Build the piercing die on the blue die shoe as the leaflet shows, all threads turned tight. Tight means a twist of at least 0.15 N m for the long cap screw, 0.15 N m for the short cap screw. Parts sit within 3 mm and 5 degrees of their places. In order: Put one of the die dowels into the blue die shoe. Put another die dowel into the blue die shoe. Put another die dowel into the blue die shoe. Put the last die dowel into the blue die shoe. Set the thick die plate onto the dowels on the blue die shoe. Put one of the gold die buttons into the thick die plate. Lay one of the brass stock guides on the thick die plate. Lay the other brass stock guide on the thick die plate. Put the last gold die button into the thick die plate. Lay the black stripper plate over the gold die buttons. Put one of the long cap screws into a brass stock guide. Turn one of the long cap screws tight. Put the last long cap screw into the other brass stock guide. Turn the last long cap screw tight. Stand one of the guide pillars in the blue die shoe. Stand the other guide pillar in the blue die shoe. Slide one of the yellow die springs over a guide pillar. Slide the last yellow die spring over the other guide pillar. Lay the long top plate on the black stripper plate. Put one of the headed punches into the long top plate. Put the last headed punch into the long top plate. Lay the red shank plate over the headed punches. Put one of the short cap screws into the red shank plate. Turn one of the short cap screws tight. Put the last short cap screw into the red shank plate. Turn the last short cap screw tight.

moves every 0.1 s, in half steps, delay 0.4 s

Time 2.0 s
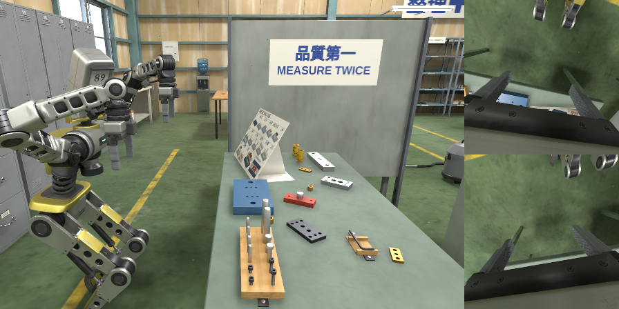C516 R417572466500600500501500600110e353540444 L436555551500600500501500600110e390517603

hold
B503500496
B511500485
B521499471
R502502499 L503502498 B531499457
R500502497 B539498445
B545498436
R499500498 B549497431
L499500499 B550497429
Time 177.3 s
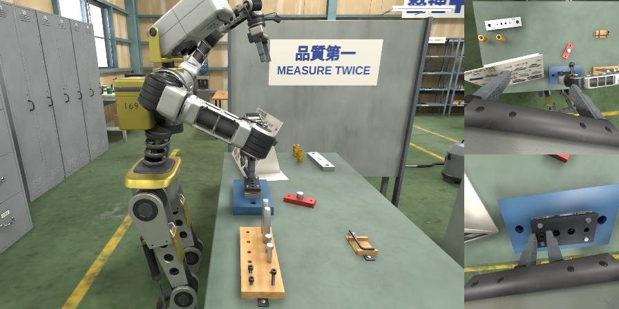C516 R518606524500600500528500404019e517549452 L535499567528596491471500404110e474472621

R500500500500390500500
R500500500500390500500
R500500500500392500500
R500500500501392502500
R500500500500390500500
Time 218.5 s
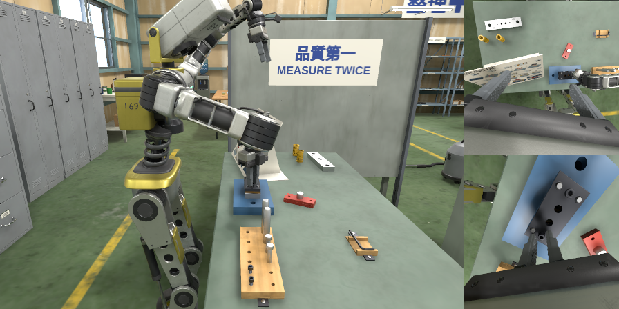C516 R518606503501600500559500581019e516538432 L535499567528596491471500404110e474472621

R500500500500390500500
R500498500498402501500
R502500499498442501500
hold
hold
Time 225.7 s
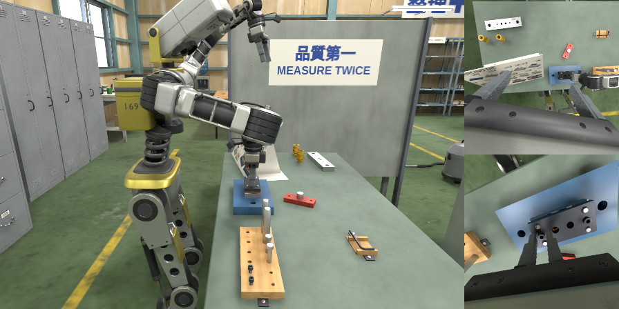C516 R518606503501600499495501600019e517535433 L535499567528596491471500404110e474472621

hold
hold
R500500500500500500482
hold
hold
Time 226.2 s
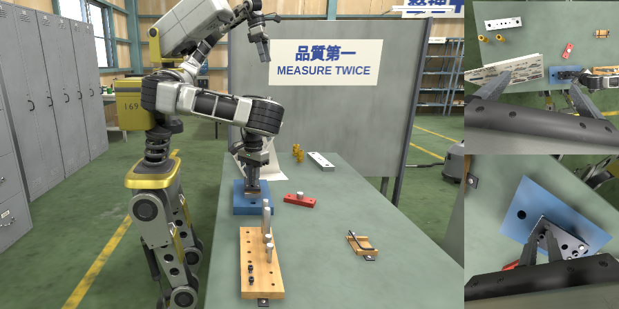C516 R518606503501600499430501571019e518532434 L535499567528596491471500404110e474472621

R500500500
R500500500500522500500
R500500500500566500500
R500500500502598499500
R500500500502606499500
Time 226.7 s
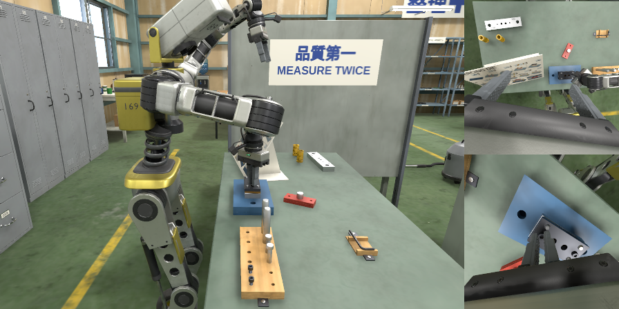C516 R518606503501600499430501571011e518532434 L535499567528596491471500404110e474472621

R500500500500608500500e496512495
R500500500500610500500
R500500500502610499500
R500500500502610499500
R500500500500610500500
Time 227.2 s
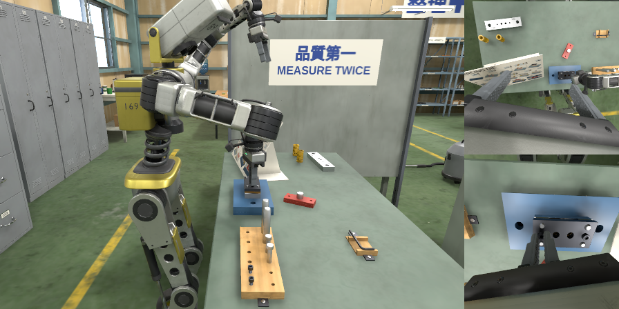C516 R518606503500600500496500600011e517536433 L535499567528596491471500404110e474472621

R500500500500608500500
R500500500500608500500
R500500500499610498500
R500500500501610497500
R500500500502610499500
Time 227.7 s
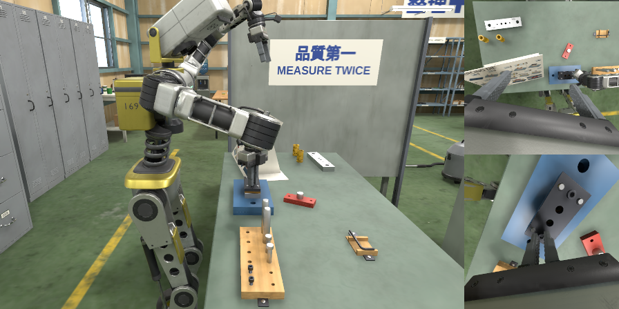C516 R518606503500600500585500553011e515542432 L535499567528596491471500404110e474472621

R500500500500610500500
R502500499500608500500
R502500499500608500500
R502500499499610498500
R502500499499610498500
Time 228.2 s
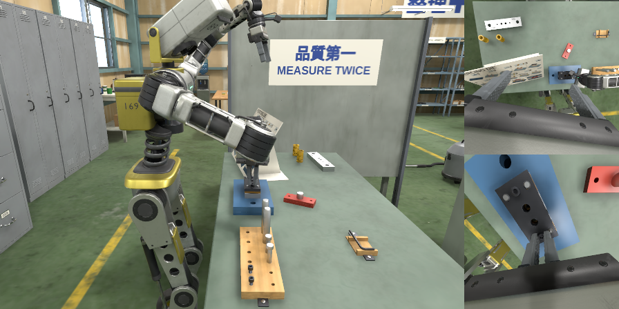C516 R518606503500600500589500454011e512549431 L535499567528596491471500404110e474472621

R502500499499610498500
R502500499501610497500
R502500499502608499500
R502500499500608500500
R502500499500610500500
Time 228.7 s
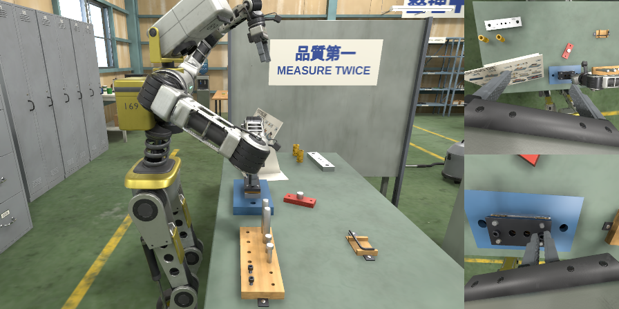C516 R518606503500600499505499400011e508556432 L535499567528596491471500404110e474472621

R502500499499590498500
R502500499499544498500
R502500499500512500500
hold
hold
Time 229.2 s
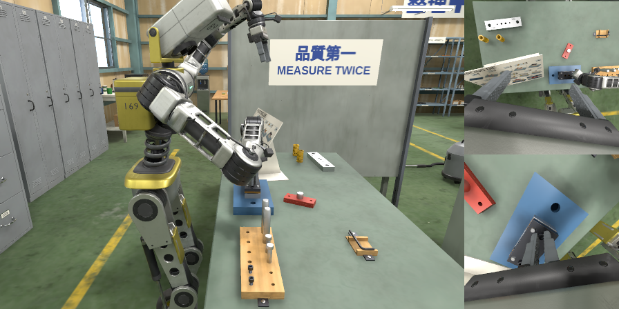C516 R518606503500600500418500443011e503565434 L535499567528596491471500404110e474472621

R502500499500498500510
R502500499500498500508
hold
hold
R498500501500478500500
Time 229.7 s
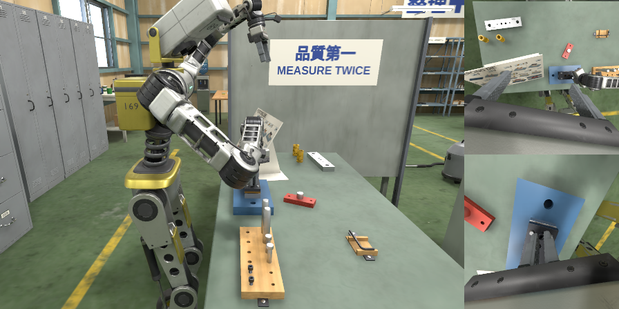C516 R518606503500600500411500454012e503565434 L535499567528596491471500404110e474472621

R498500501500434500500
R500500500500402500500
R500500500500392500500
R500500500500392500500
R500500500500392500500
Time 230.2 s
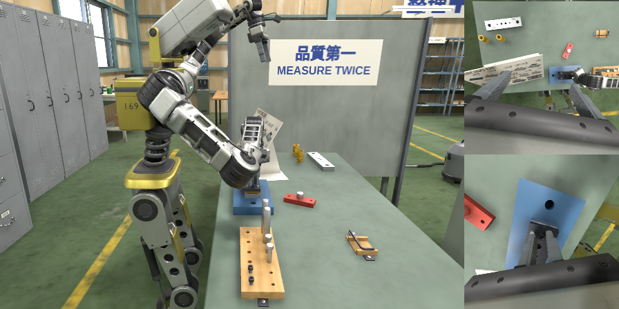C516 R518606503500600500424500435019e504563433 L535499567528596491471500404110e474472621

R500500500500390500500
R500500500500390500500
R500500500498392501500
R500500500498392501500
R500500500500390500500
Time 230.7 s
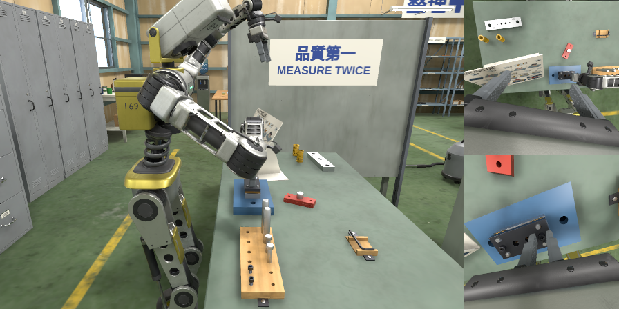C516 R518606503501600500507500400019e509555431 L535499567528596491471500404110e474472621

R500500500500390500500
R500500500501390502500
R500500500501390502500
R500500500500392500500e511472502
R500500500500392500500
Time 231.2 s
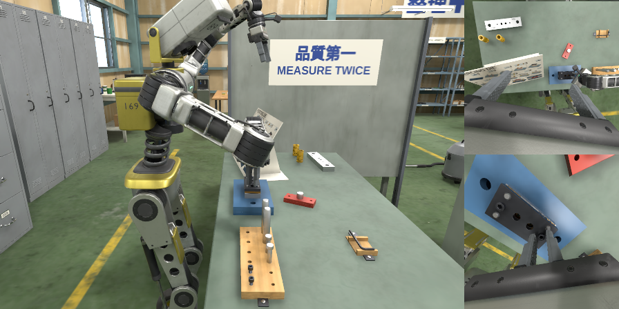C516 R518606503501600500590499456019e513548431 L535499567528596491471500404110e474472621

R500500500498390501500
R500500500498390501500
R501500502500392500500
R500500500500392500500
R500500500500390500500
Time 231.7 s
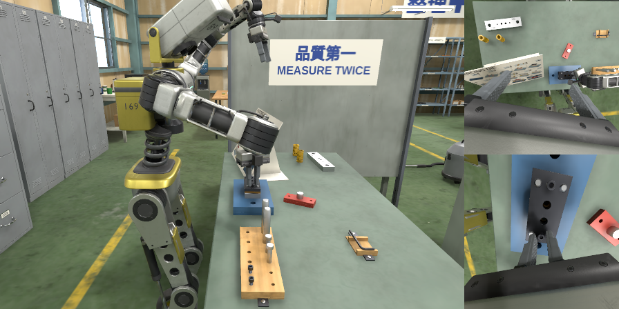C516 R518606503501600500583500555019e515540432 L535499567528596491471500404110e474472621

R500500500498390501500
R500500500498390501500
R500500500501390502500
R500500500500412500500
R500500500500456500500
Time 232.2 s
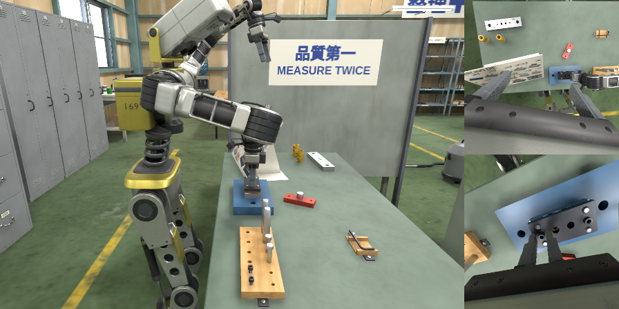C516 R518606503501600500494500600019e517535433 L535499567528596491471500404110e474472621

hold
hold
R500500500500500500482
hold
hold
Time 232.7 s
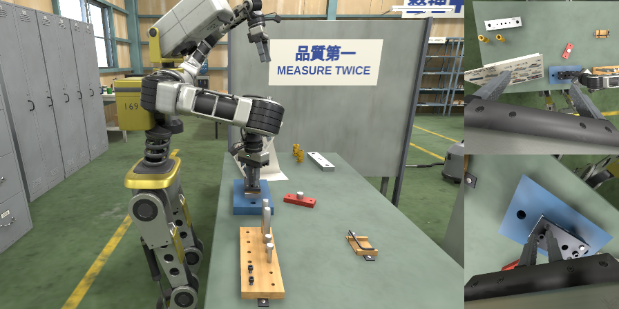C516 R518606503501600500430500571019e518532434 L535499567528596491471500404110e474472621

hold
R500500500500522500500
R500500500500566500500
R500500500500598500500
R500500500500608500500
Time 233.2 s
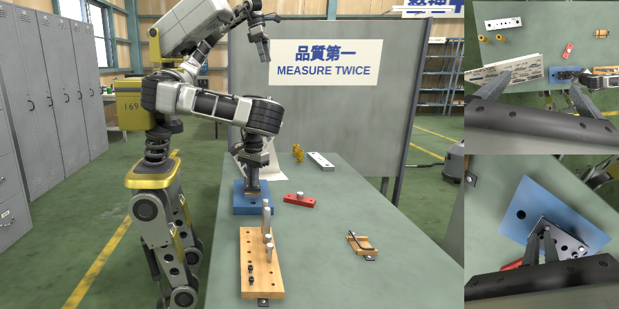C516 R518606503500600500430500571011e518532434 L535499567528596491471500404110e474472621

R500500500500608500500e496512495
R500500500500608500500
R500500500500610500500
R500500500500610500500
R500500500500610500500
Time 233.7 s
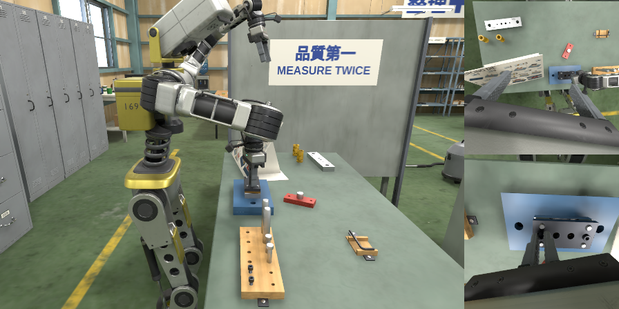C516 R518606503500600500496500600011e517536433 L535499567528596491471500404110e474472621

R500500500501610497500
R500500500501608497500
R500500500500608500500
R500500500500610500500
R500500500502610499500
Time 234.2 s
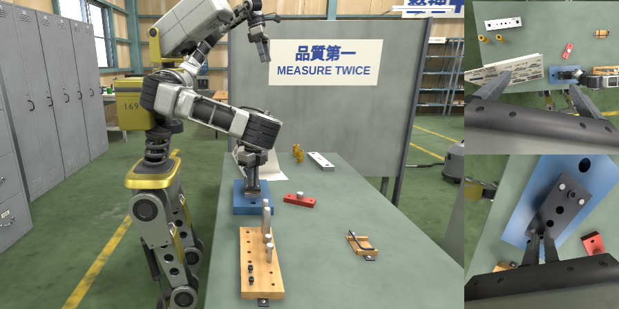C516 R518607503501600500590500544011e515542432 L535499567528596491471500404110e474472621

R500500500502610499500
R502500499500610500500
R502500499500608500500
R502500499499608498500
R502500499499610498500
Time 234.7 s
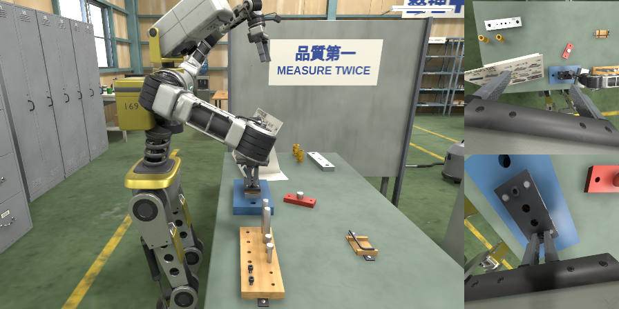C516 R518607503500600500589500454011e512549431 L535499567528596491471500404110e474472621

R502500499499610498500
R502500499499610498500
R502500499499610498500
R502500499499608498500
R502500499502608499500
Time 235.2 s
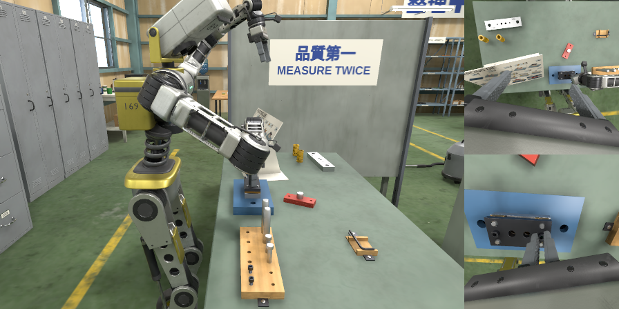C516 R518607503500600500505500400011e508557432 L535499567528596491471500404110e474472621

R502500499502588499500
R502500499499546498500
hold
hold
R502500499500498500510
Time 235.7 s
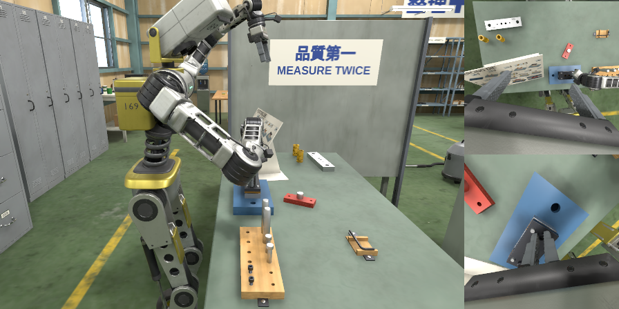C516 R518607503500600500418500443011e503565433 L535499567528596491471500404110e474472621

R502500499500498500508
hold
hold
R498500501500494500500
R498500501500458500500
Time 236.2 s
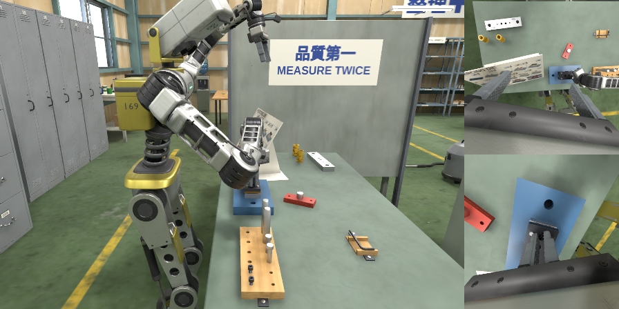C516 R518607503500600500411500454019e503565434 L535499567528596491471500404110e474472621

R498500501500416500500
R500500500500396500500
R500500500498394501500
R500498500498394501500
R500498500500392500500
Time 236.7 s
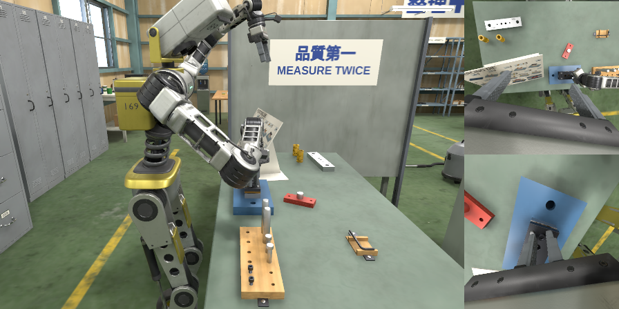C516 R518607503501600500424500435019e505562433 L535499567528596491471500404110e474472621

R500500500501392502500
R500500500501392502500
R500500500500392500500
R500500500500392500500
R500500500500392500500e515466501
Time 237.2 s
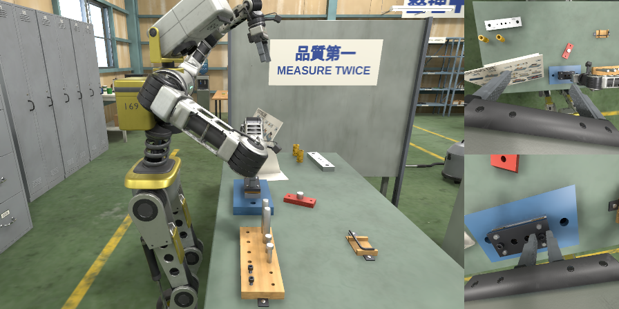C516 R518607503501600500516499401019e509554432 L535499567528596491471500404110e474472621

R500500500500392500500
R500498500500392500500
R500498500498392501500
R500500500498392501500
R500500500500392500500
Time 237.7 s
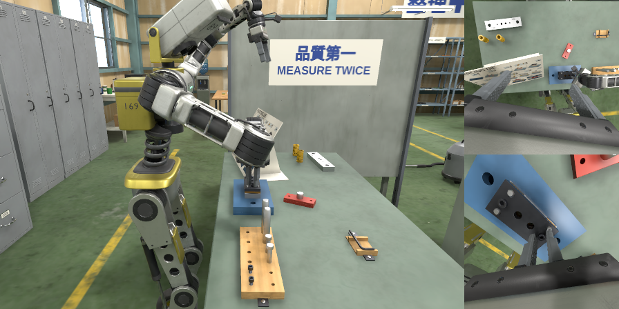C516 R518607503501600500593499463019e513546431 L535499567528596491471500404110e474472621

R500500500501392502500
R500500500499392503500
R500498500500392500500
R500498500500398500500
R500500500500434500500
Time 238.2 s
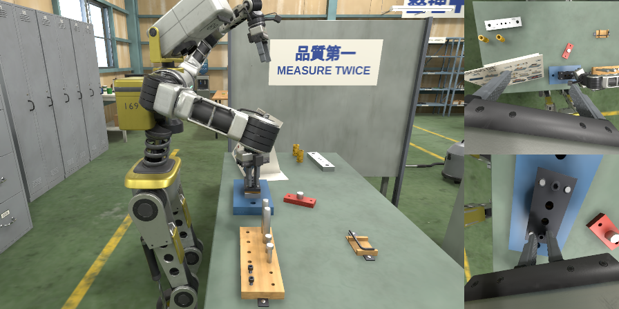C516 R518607503501600500573500568019e516540432 L535499567528596491471500404110e474472621

R501500502500474500500
hold
R499500498500500500482
R499500498500502500500
hold
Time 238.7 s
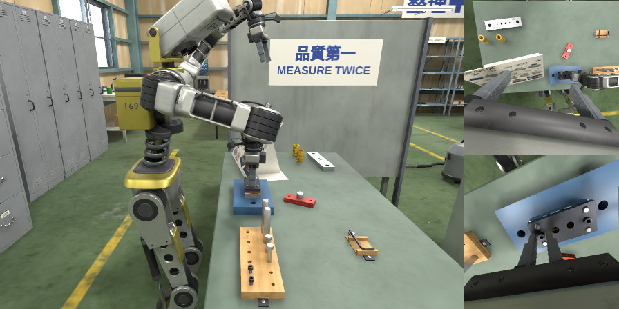C516 R518606503501600500511500599019e517536433 L535499567528596491471500404110e474472621

hold
R500500500500504500500
R500500500500540500500
R500500500500582500500
R500500500500600500500
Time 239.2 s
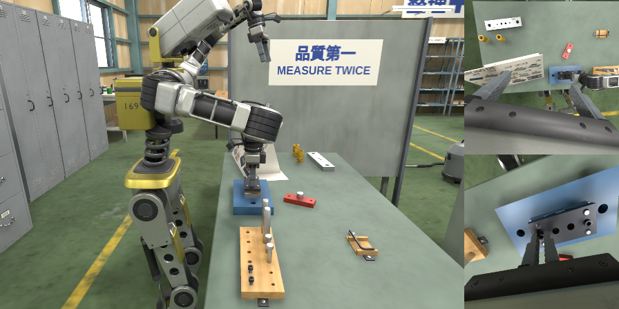C516 R518606503501600500511500599011e517536432 L535499567528596491471500404110e474472621

R500500500500604500500
R500500500500606500500
R500500500502604499500
R500500500502604499500
R500500500500604500500
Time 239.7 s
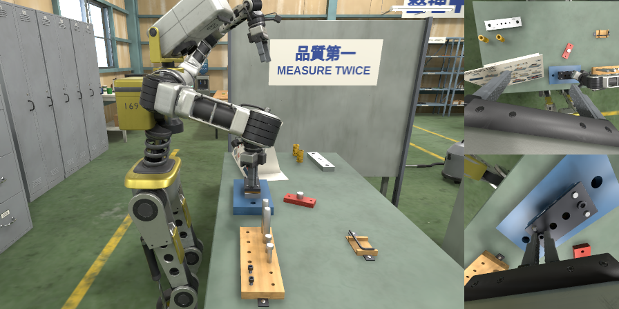C516 R518606503501600500565500576011e516540432 L535499567528596491471500404110e474472621

R500500500500606500500
R500500500500606500500
R500500500500606500500e494516500
R502500499499602498500
R502500499499566498500
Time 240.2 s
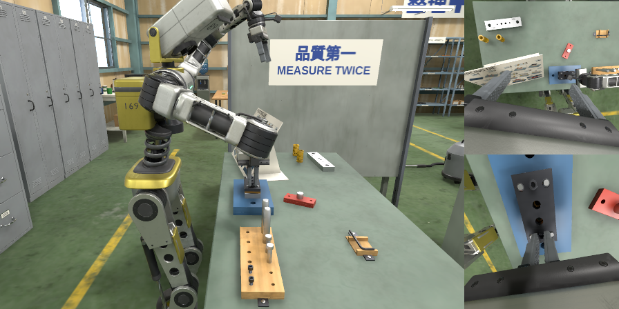C516 R518606503500600500599500486011e513547431 L535499567528596491471500404110e474472621

R502500499500526500500
R500500500500506500500
hold
R500500500499504498500
R500500500500526500500
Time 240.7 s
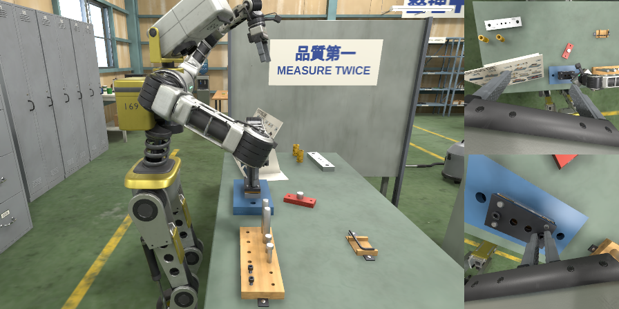C516 R518606503500600500560499420012e511550431 L535499567528596491471500404110e474472621

R500500500500552500500
R500500500500566500500
R500500500499566498500
R500500500500542500500
R500500500500514500500
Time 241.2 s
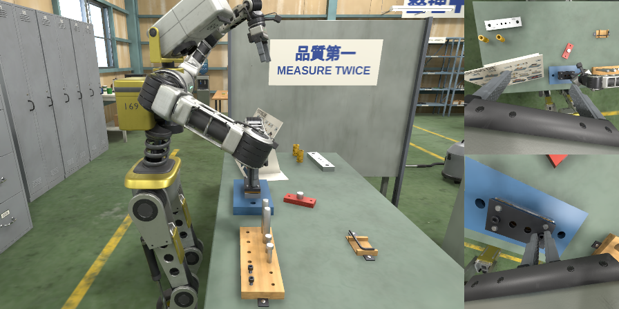C516 R518606503500600500548500412012e511552431 L535499567528596491471500404110e474472621

hold
hold
R500500500500500500515
hold
hold
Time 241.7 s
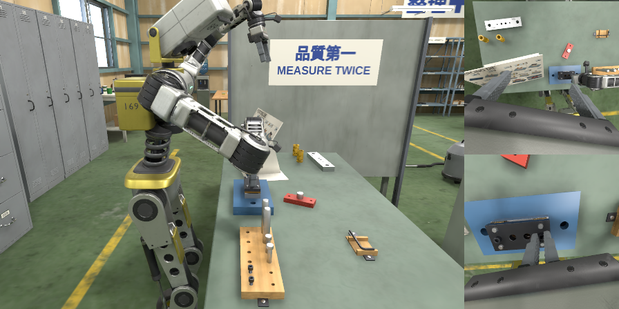C516 R518606503500600500511500401011e509554431 L535499567528596491471500404110e474472621

hold
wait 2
R500492500
R500474500
R501462491500500500509
R502458471500502500500
